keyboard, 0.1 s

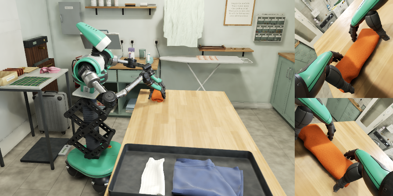R 72 712 1828, -1 100 5, 97 -1 24, 96, tips 15 -12 123, 21 105 124, 4 106 125, -13 107 121, -28 104 103. L 80 711 1978, 0 100 -5, -88 2 47, 96, tips 15 12 123, 21 -105 124, 4 -106 125, -13 -106 122, -28 -104 102. Base. Camera 879, 0 37 93, 100 0 0

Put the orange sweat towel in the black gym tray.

R> x15 thumb 0 4 0 index 0 -5 0 middle 0 -5 0 ring 0 -5 0 little 0 -3 2 L> x18 thumb 0 -5 0 index 0 5 0 middle 0 5 0 ring 0 5 0 little 0 3 2
